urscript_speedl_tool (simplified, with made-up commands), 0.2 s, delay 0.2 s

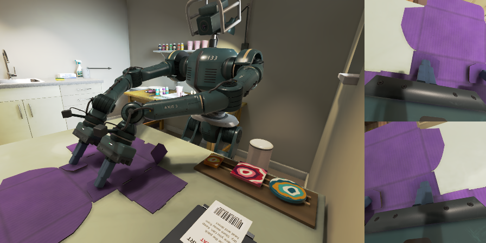R -344 319 491, -37 82 -45, -76 1 65, 0. L -213 318 389, -37 82 -44, -77 0 64, 0. Base. Camera 342, 1 32 95, 100 -4 0

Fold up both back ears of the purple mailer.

right: speedl(in_tool([0.102, 0.010, -0.148, 0.00, 0.00, 0.00]), a=5)
right: rq_move(255)
left: speedl(in_tool([0.078, -0.005, -0.114, 0.00, 0.00, 0.00]), a=5)
left: rq_move(254)
set_base([0.000, 0.000, 0.00])
